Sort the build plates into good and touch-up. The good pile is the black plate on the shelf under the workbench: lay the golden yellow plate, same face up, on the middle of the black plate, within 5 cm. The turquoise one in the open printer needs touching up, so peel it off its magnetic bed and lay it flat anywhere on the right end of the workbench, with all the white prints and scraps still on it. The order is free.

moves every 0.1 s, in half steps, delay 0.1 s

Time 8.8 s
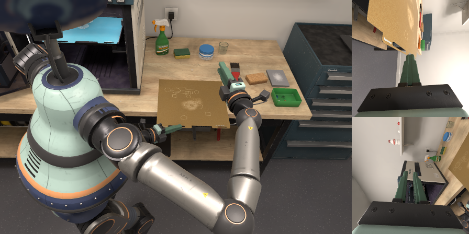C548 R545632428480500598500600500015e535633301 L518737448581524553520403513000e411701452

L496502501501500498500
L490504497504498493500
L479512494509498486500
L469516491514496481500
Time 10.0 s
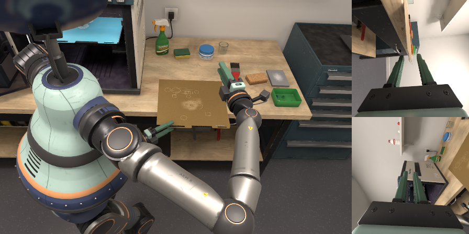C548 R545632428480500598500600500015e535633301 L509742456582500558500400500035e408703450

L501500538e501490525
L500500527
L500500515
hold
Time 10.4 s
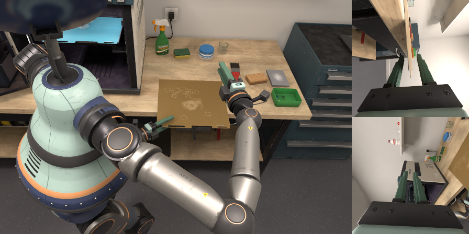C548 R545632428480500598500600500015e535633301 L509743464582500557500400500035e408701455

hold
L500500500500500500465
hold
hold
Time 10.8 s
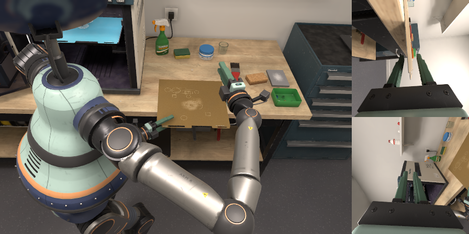C548 R545632428480500598500600500015e535633301 L509742464582500557500400500025e408701456

hold
hold
hold
hold
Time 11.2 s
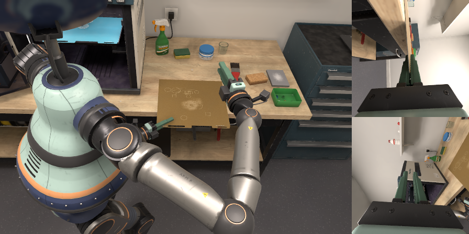C548 R545632428480500598500600500015e535633301 L509743464582500557500400500001e408701456

L501494498
L501488498502500501500
L500476500502500499500
L500464500505500497500
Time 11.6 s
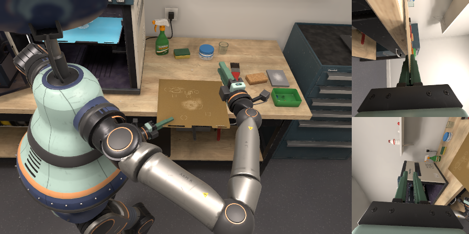C548 R545632428480500598500600500015e535633301 L509742464582501558501400500001e407701456

L502460501508500494500
L502466501
L502474501
hold
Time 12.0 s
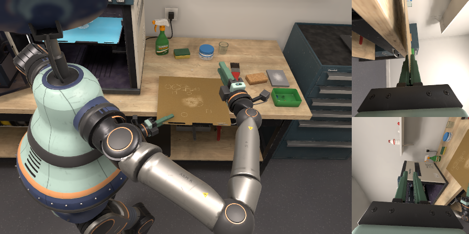C548 R545632428480500598500600500015e535633301 L509735464582501557501400500001e405700459

hold
hold
L499490502508502494500
L499484502509506490500
L500476506508510488500
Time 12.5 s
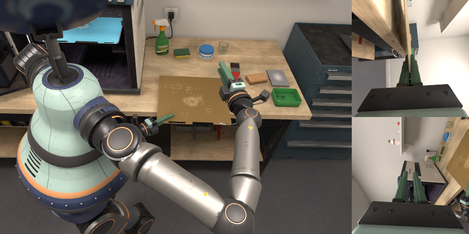C548 R545632428480500598500600500015e535633301 L509735464583501556501400500001e404699460

L502468507504514489500
L501460511504520489500
L501454509502526486500
L503452509502530488500
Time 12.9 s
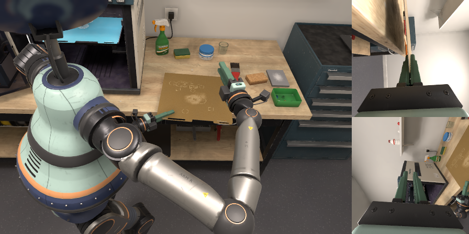C548 R545632428480500598500600500015e535633301 L509729466589498545497400502001e399694469

L506448508500532487500
L505454504500532487500
L507458496502530488500
L512466489504532487500
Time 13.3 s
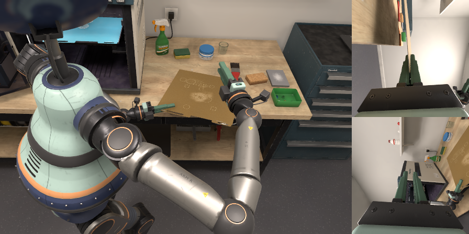C548 R545632428480500598500600500015e535633301 L510721467597496523494400508001e396687478

L519470481505532485500
L526478470507532485500
L534480458507530485500
L541488448509526484500
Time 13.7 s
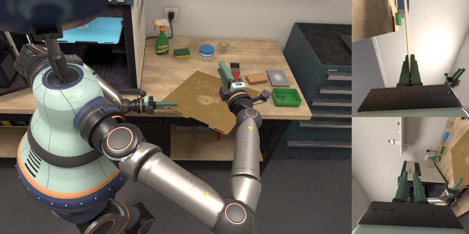C548 R545632428480500598500600500015e535633301 L515717461599492493493401510001e402679485

L549492438509526484500
L556496427509522484500
L562496421511518485500
L565496418510514486500
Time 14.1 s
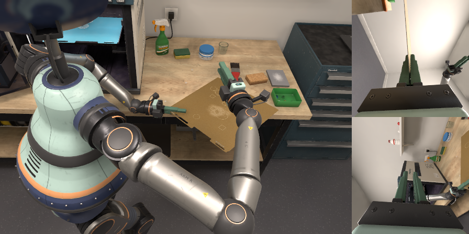C548 R545632428480500598500600500015e535633301 L526717447596488473489401506001e417679480

L566494416508510488500
L564492415506504487500
L562490414505500489500
L556486421505498489500
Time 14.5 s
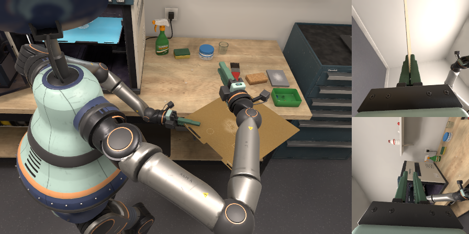C548 R545632428480500598500600500015e535633301 L538717431593487465487401501001e429682471

L548486425505496491500
L538486438503496490500
L529486454501496490500
L518488470
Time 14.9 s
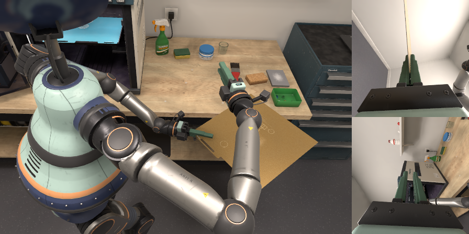C548 R545632428480500598500600500015e535633301 L550715415593488466486401497001e438684459

L510488480500498492500
L503492490
L499492498497500489500
L496492499495500488500
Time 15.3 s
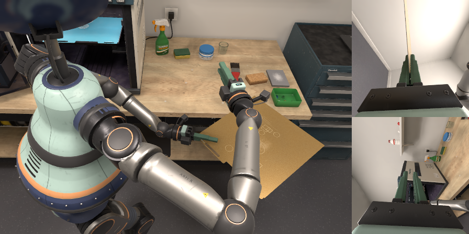C548 R545632428480500598500600500015e535633301 L553714411594488468486401496001e440685454

hold
hold
R498502499 L498496501499500489500
R498510499e502504501 L498502501e501504502
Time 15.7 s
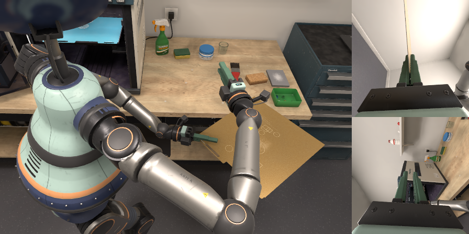C548 R545632428480500598500600500015e535633301 L553714410594487468485401497001e440685454

R500518500e500516500 L496510499e501514504
R500520500e500524500 L498516499497500491500
R498528499e500528500 L499520502e497530495
R498538499e500538500 L498528499e495538496
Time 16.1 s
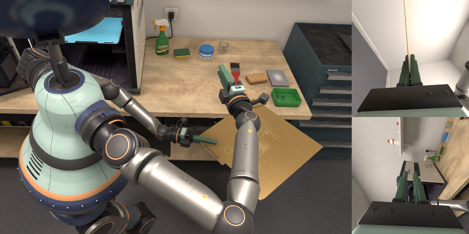C548 R545636428480500598500600500015e535636301 L553718411594486468485401498001e441688454

R499542502e502546501 L498538501e494544498
R499552502e502552501 L498542499e497548497
R498556499e500552500 L498548499e498550493
R499560498e500550500 L499552498e500550487
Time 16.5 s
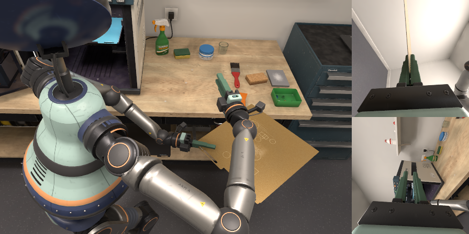C548 R545647428480500598500600500015e535649301 L553729411594487468485401498001e441700454

R498552499e500548500 L500548500499500489500e501548490
R500546500e500548500 L500542500e499548497
R500544500e500546500 L498536499e498546499
R498546499e500546500 L498538499e496548499
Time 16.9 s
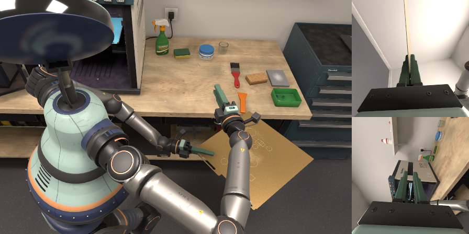C548 R545658428480500598500600500015e535659301 L553741411594487467485401498001e441710453

R498546499e500546500 L500540500e496548499
R498542499e500544500 L500538500e498546501
R498544499e500546500 L498538499e497546501
R500546500e502546501 L498538499e498548499
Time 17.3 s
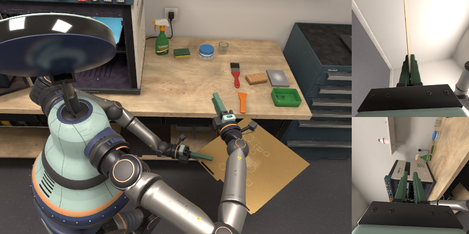C548 R545667428480500598500600500015e535666301 L553750411594487467485401498001e441718453

R500546500e502546501 L498538499e498546499
R498546499e500546500 L498540499e498548499
R498544499e500546500 L500536500e498546501
R500542500e500546500 L501536498e498546501
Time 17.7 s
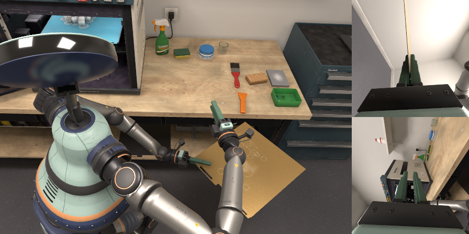C548 R545679428480500598500600500015e535679301 L553761411594487467485401498001e441731453

R500544500e502546501 L498536499e498546499
R498544499e500546500 L498538499e496548499
R498544499e500546500 L498538499e496546499
R498548499e500546500 L500540500e499546498
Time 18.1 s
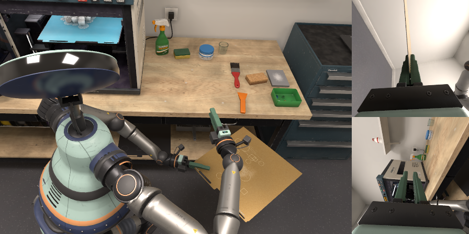C548 R545688428480500598500600500015e535689301 L553771411594487467485401498001e441740453

R500548500e502546501 L500540500e498548499
R500544500e502544501 L498538499e498546499
R497542501e502546501 L498538499e497548501
R498544501e500546500 L500538500e498548501
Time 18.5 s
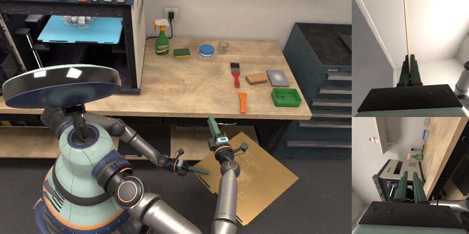C548 R545699428480500598500600500015e535699301 L553781411594487467485401498001e441750453

R498546499e500546500 L500538500e498546499
R500546500e500546500 L498538499e498546499
R500546500e500546500 L498538499e498546499
R500544500e500546500 L498538499e496548499
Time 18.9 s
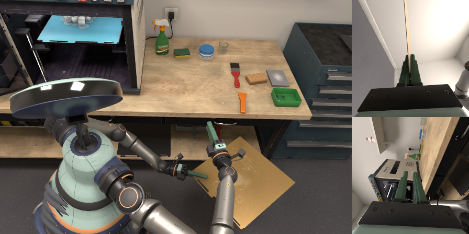C548 R545707428480500598500600500015e535706301 L553790411594487467485401498001e441758453

R498542499e500546500 L500536500e496548501
R498536499e500546500 L501530498e496544505
R500532500e500542500 L500524500e496542507
R500524500e500530500 L498516499e495530503
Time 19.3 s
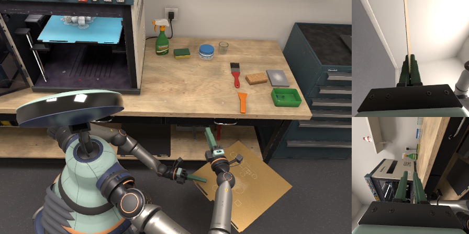C548 R545717428480500598500600500015e535719301 L553800410594487467485401498001e441770454

R498516499e500520500 L499508502e497518497
R498510499e500510500 L498502499e499506491
Le498502493
hold
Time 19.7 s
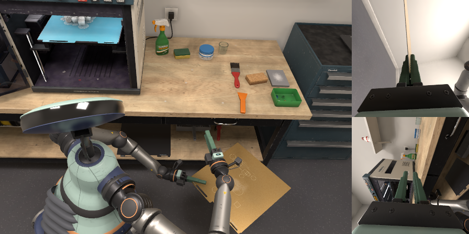C548 R545720428480500598500600500015e535721301 L553803411594486467485401498001e441773455

hold
hold
L498492499
L498494501
L498496508497498491500
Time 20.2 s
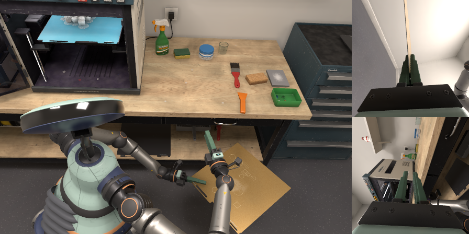C548 R545720428480500598500600500015e535721301 L553803411594486467485401498001e441773454

L495500517496496493500
L492508531495492494500
L492516548494486494500
L489524564493482496500
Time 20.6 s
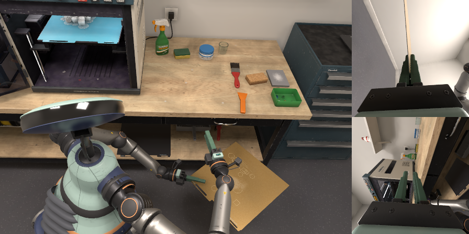C548 R545720428480500598500600500015e535721301 L552805415595487472486401500001e439774455

L484530579493478496500
L478534592493474496500
L472534596495474494500
L466532598498474493500
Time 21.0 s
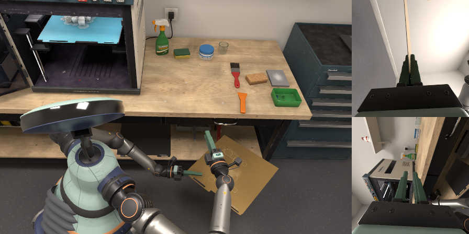C548 R545721428480500598500600500015e535721301 L549812430598489487489401503001e435777456

L460530595499474491500
L454528597499474489500
L448526595501474490500
L442522587503476490500
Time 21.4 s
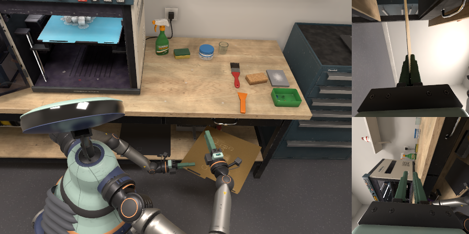C548 R545721428480500598500600500015e535721301 L540822454599489510489401504001e427782458

L437522583503478490500
L432524579503480490500
L426522576505480491500
L422524570505482491500
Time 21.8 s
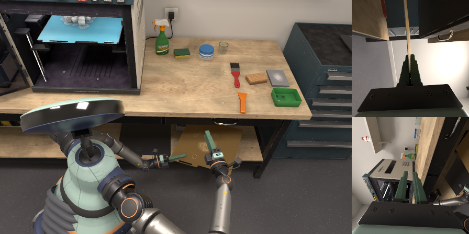C548 R545721428480500598500600500015e535721301 L529828470596489525488401502001e421784459

L418522569507484490500
L417522560509486492500
L414520555509488492500
L408520547509488492500
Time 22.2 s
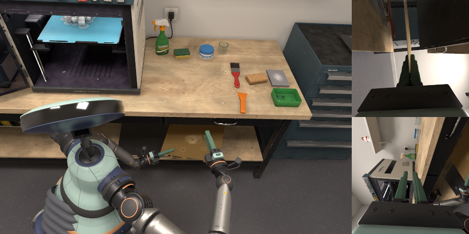C548 R545721428480500598500600500015e535721301 L512835484592487536487401499001e413786461

L405518536509490492500
L402518526509490492500
L400518517509490492500
L398516506507490492500
